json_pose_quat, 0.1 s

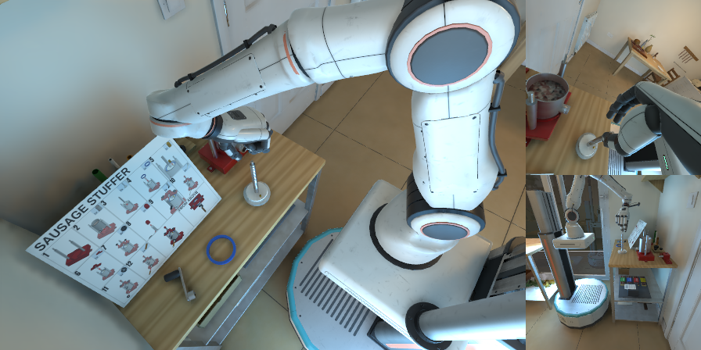R 506 70 992, -2 -2 -100, -26 -97 3, 32, tips 22 39 176, 33 93 178, 9 93 177, -14 57 94, -30 55 84. Base. Camera 157 374 1614, 36 -37 -86, -77 -63 -5
{"arm": {"position": [0.506, 0.070, 0.992], "rotation": [0.012, 0.991, -0.130, -0.006], "gripper": 0.032, "thumb": [0.022, 0.039, 0.176], "index": [0.033, 0.093, 0.178], "middle": [0.009, 0.093, 0.177], "ring": [-0.014, 0.057, 0.094], "little": [-0.030, 0.055, 0.084]}, "base": [0.000, 0.000, 0.000]}

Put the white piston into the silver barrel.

{"arm": {"position": [0.491, 0.075, 0.991], "rotation": [0.007, 0.977, -0.212, -0.004], "gripper": 0.021, "thumb": [0.022, 0.041, 0.176], "index": [0.033, 0.092, 0.178], "middle": [0.009, 0.092, 0.177], "ring": [-0.014, 0.058, 0.094], "little": [-0.030, 0.056, 0.084]}}
